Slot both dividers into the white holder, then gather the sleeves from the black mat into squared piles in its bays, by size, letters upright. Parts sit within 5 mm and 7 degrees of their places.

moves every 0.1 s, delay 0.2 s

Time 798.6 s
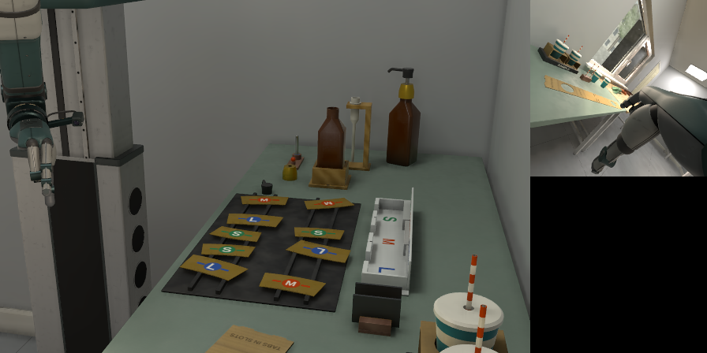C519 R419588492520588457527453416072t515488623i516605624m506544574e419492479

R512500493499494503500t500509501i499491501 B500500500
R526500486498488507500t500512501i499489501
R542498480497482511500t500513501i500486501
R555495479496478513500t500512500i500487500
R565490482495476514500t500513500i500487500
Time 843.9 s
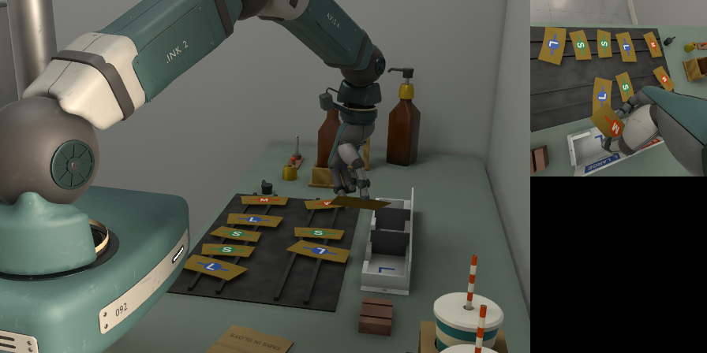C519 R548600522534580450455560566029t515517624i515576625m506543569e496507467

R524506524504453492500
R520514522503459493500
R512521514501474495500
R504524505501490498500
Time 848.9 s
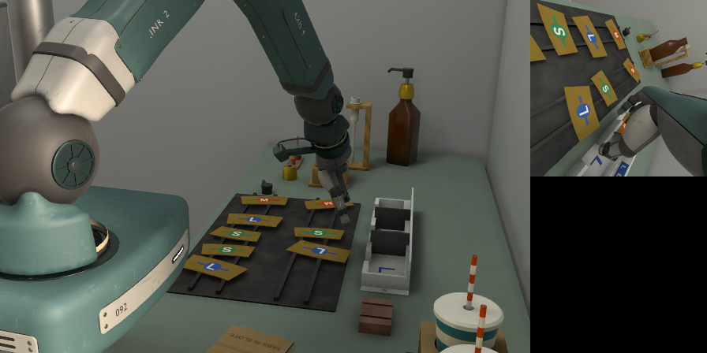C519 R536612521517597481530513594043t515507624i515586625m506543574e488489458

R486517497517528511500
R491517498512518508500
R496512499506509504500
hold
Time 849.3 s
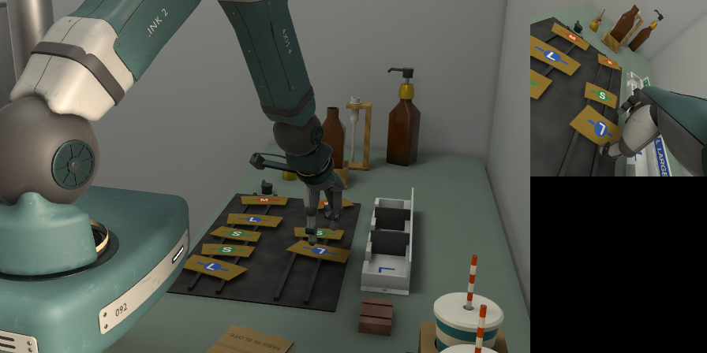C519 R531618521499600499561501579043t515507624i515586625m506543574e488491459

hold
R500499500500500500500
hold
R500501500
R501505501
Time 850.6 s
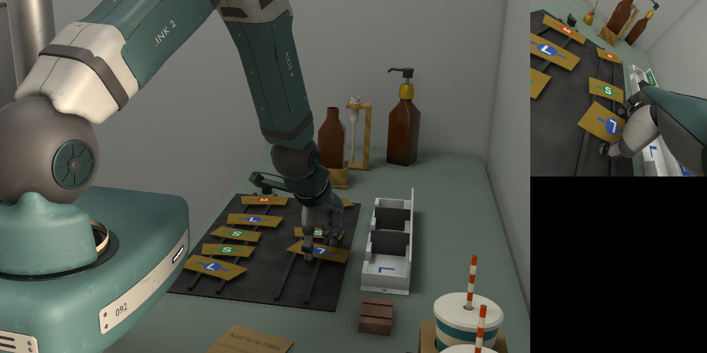C519 R531625521498600501563500578043t515507624i515586625m506543574e490496462

Rt500505500i500494500
hold
Ri500494500
Rt500504500i500495500
Ri500495500
Rt500499500i500499500
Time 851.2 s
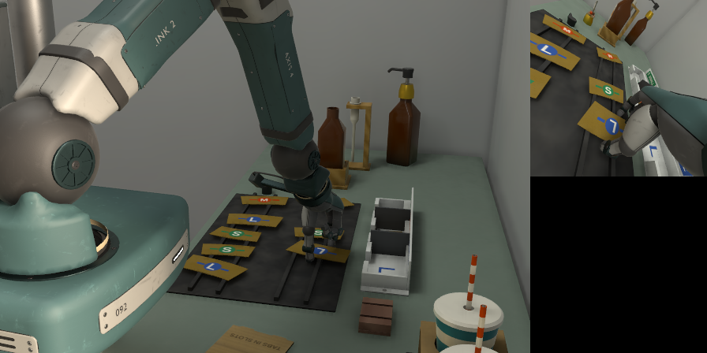C519 R531625521498600501563500578035t515512624i515580625m506543574e490496462

Rt500503500i500497500m500500499
Rm500500497
Rt501505500i501496500
Rm500500497
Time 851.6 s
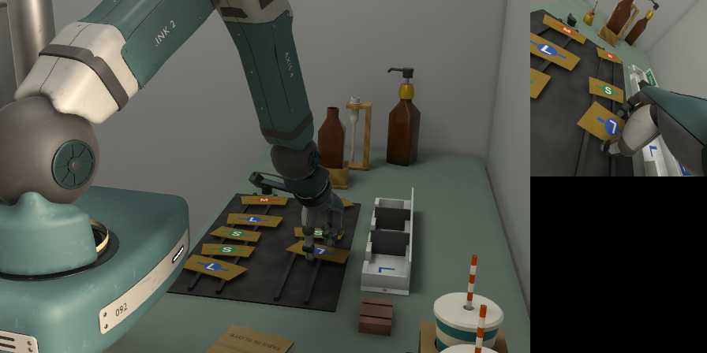C519 R531625521498600501563500578034t515512624i515578625m506543572e490496462

Ri500496500m500500497
hold
hold
R500491500
R501479499500499500500
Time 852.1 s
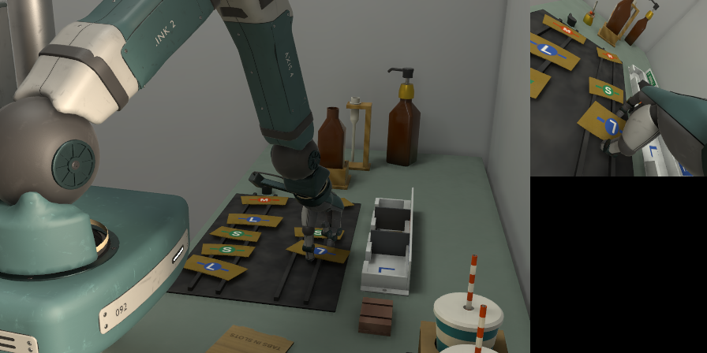C519 R531625521498600501563500578034t515512625i515578626m506543569e490495462

R503466497496495498500
R506461494491489496500
R512468490483477493500
R517480486476466490500
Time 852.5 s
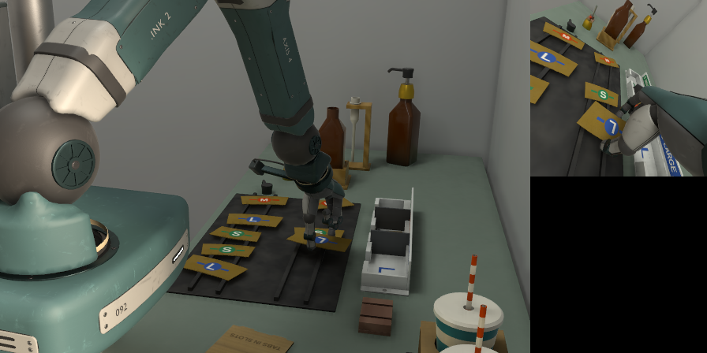C519 R532612520502600495557503582033t515512625i515577626m506543569e487487456

R520488485474460491500
R521492485475458493500
R521494487476457495500t499504500
R522495489478456497500
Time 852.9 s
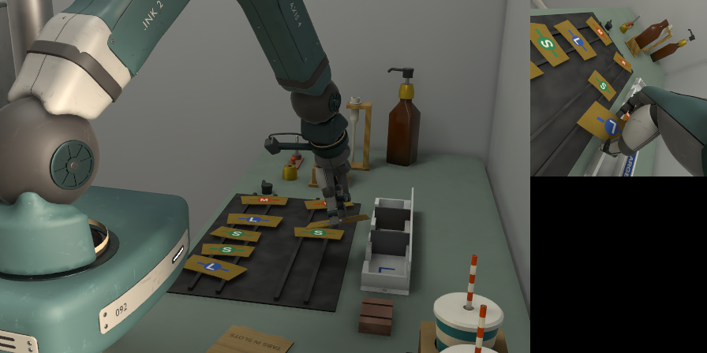C519 R541606513526591467508532594033t515512625i515577626m506543569e488486454

R521496491480455499500
R520496492482454501500
R519499494484456503500
R517505497487461504500
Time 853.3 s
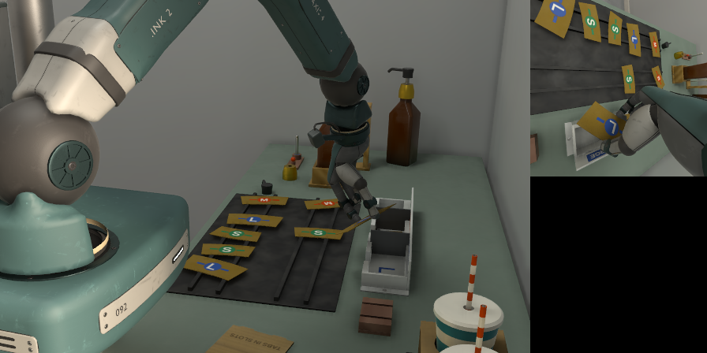C519 R549604509549580466458556572033t515512625i515577626m506543569e493492456

R511514499492473504500
R505519499496485502500
R502513499
R501504500500498500500
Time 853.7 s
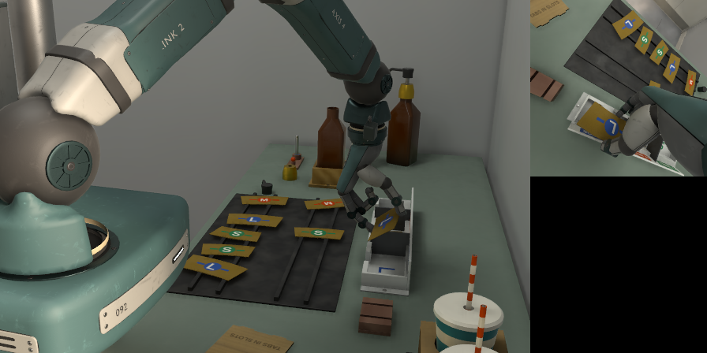C519 R556608508559579481428562532033t514513625i515577626m506543569e497499459

hold
hold
R498509500501500499500
R497517499503500498500
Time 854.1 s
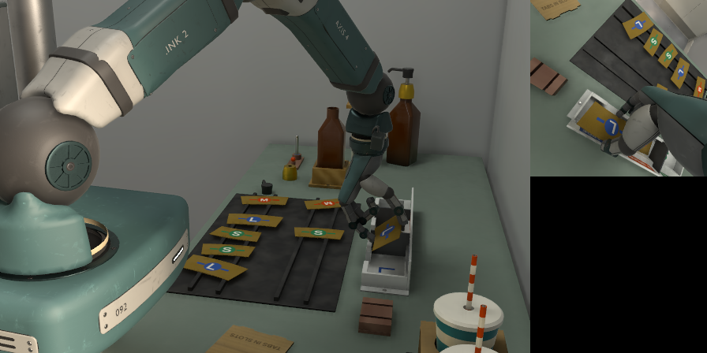C519 R556609509559579482427562531033t514513625i515577626m506543569e498500460

R498521499502500498500
R499521500
R499518501
R499514500t500503500
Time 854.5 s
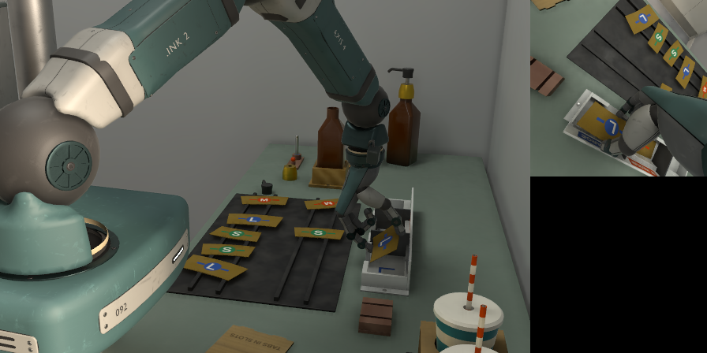C519 R555618508561578483429562532033t514513625i515577626m506543569e499503461

R499507500t500501500i500499500
Rt500499500i500501500
Rt500497500i500504500
Rt500495500i500507500
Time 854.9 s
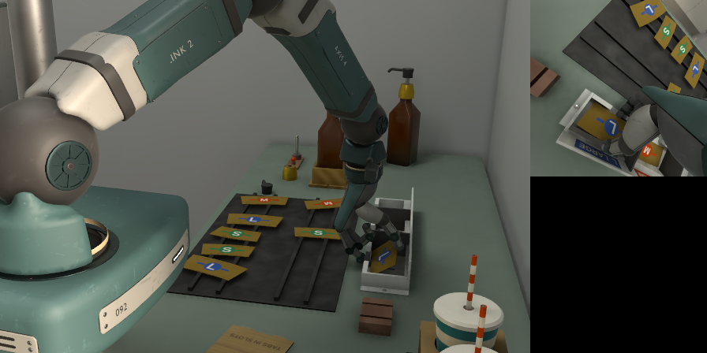C519 R555621509561578483429562532034t514511625i515577625m506543569e499505462

Ri500510500m500500503
Rt501498500i500511500m500500504
Rt501501500i500512500m500500504
Ri500513500m500500503
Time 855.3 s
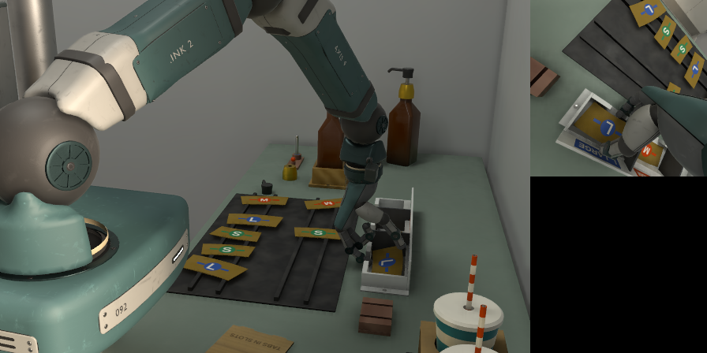C519 R555621509561578484429562532039t514507625i515579625m506543571e499505462

R499502499i500513500
R499502499i500514499
Ri500515499
R499502500i500515499
R498502500i499516499
R497502500
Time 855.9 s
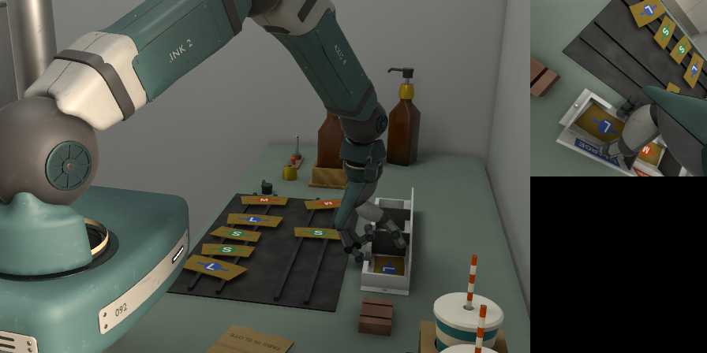C519 R555621509561578484429563532039t515508625i516581625m506543574e499505462

Ri499516498
hold
Ri499516498
hold
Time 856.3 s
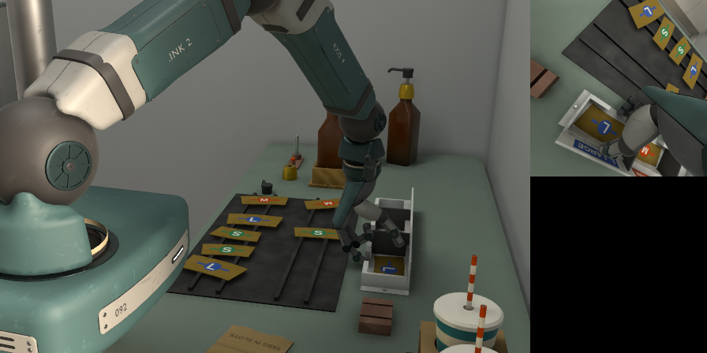C519 R555620509561578484429562532040t515508625i515584625m506543574e499504462

R499502499
R497500500500499500500
R495495501i500512499
R497485500i500503500
R499475501i501497501
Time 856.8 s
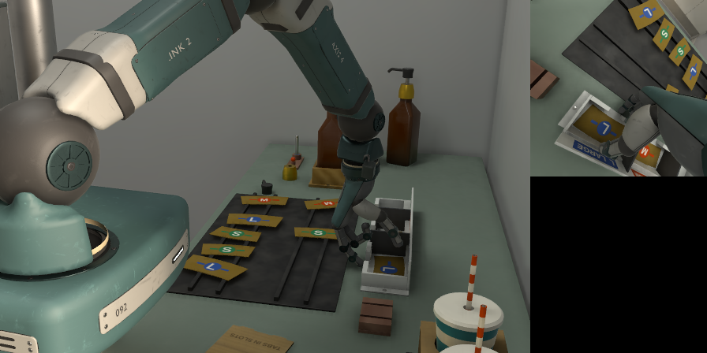C519 R553619509561578484429562531046t515508625i514595624m506543574e498503462

R500466509502504499500t500503500i501490502m500500498
R499464521505510497500t500498500i501493501m500500501
R497478539510519496500t500501500m500501500
R494496555515525495500t500497500i500498500m500500501
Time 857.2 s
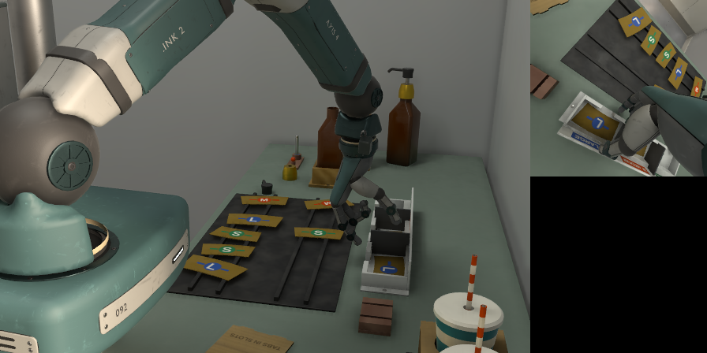C519 R553605515561577482434562542042t515509625i515588626m506543574e494497460

R492507562518527497500t500502500
R489510563520527498500t500498500i500501500
R487511562521525500500t500502500i500497500m500500499
R485511562521524502500m500500497
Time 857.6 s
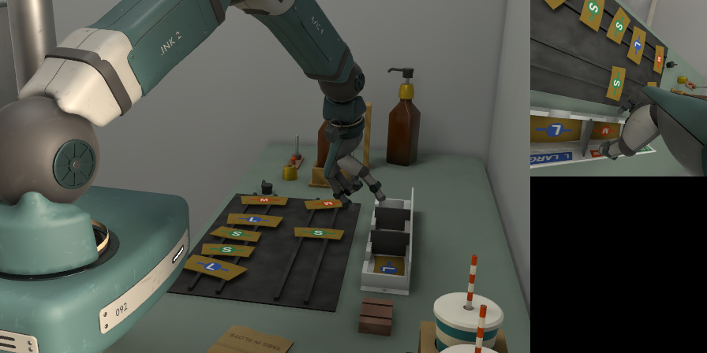C519 R549607541556580479461548579043t515508625i515587626m506543574e491504468

R484512561521523505500
R483512559522522506500m500500501
R483513555521519507500t500502500i500497500m500500502
R484515549519516507500t500500499i500499500
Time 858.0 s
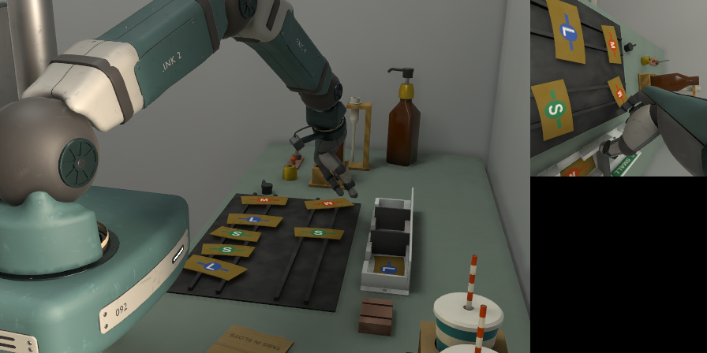C519 R543613567543589488489519598039t515510625i516584626m506543573e488516477

R487517536514512506500t500502500i500497500
R491517522509507504500t500499500i500501500m500500501
R495511511505503501500
R498504504503501500500
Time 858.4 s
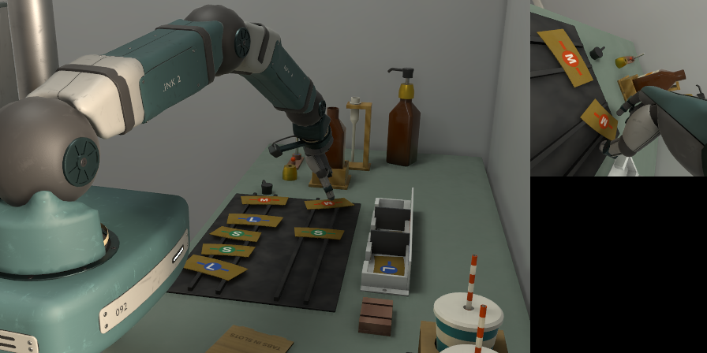C519 R538619580535594497503502600037t515511625i516582626m506543574e486529482

hold
R499500499500500500500
hold
R500504500
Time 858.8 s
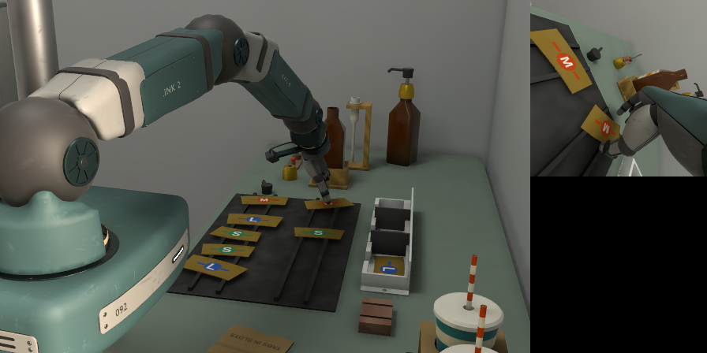C519 R538620581535594499504500600039t515510625i515584626m506543574e486530482

R500509499
R500511499
R500510499
R500508500
R500505500
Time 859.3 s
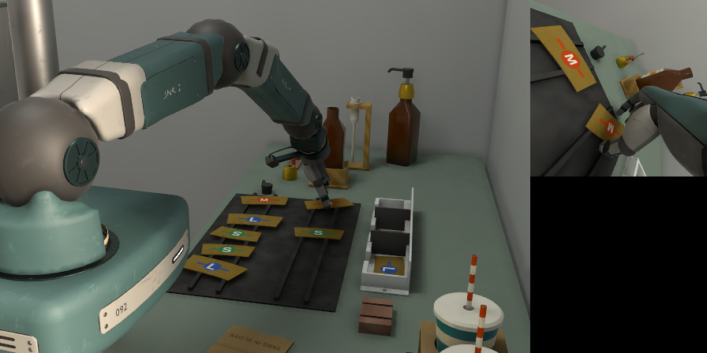C519 R538624581535594499504500600039t515510625i515584626m506543574e486533482

R500502500
hold
hold
Rt500504500i500496500
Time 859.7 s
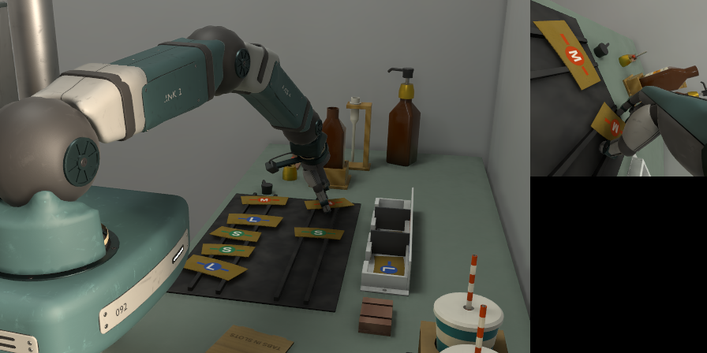C519 R538625581535594499504500600039t515510625i515584626m506543574e487534483

hold
Rt500504500
Rt500504500i500496500
Ri500495500
Rt500503500
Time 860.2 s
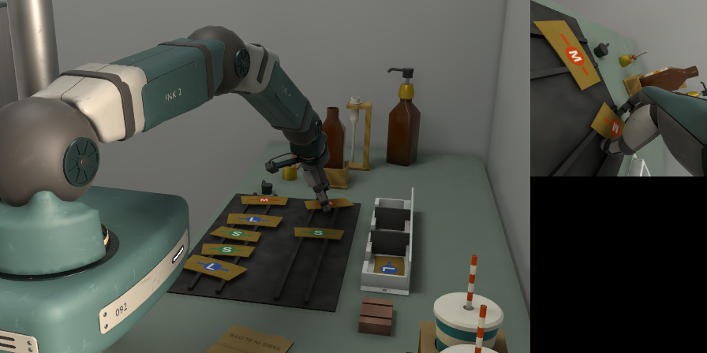C519 R538625581535594499504500600032t515515625i515580626m506543574e487534483

Rt500504500i500495500
Rt500502499i500497499
Rt500503499i500496499m500500497
Rt500504499i500495499
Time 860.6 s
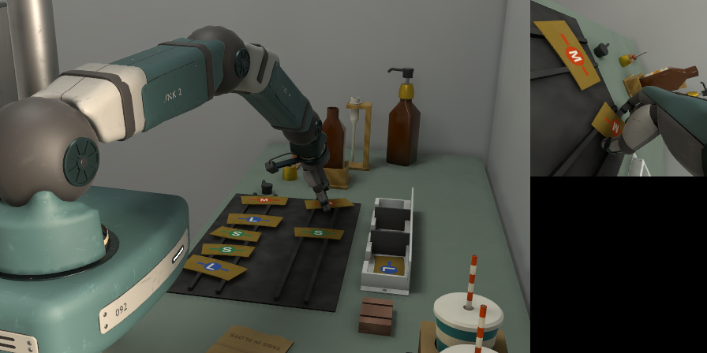C519 R538625581535594499504500600030t515516625i515578626m506543574e487534483

Rm500500497
Rm500500497
hold
hold
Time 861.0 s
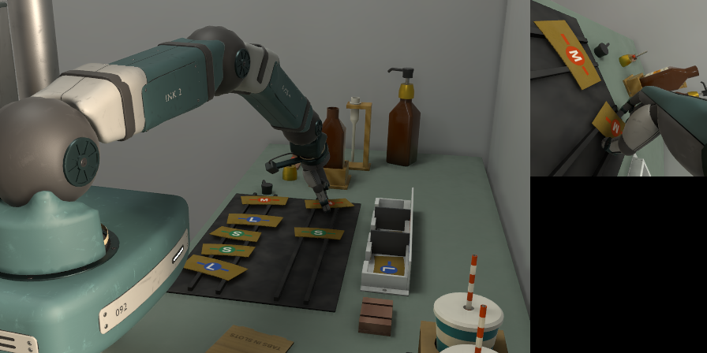C519 R538625581535594499504500600030t515516624i514577625m506543570e487534483

R500491500
R501481499500499499500
R503471493497496497500
R507467485493492494500
R515470471487483489500
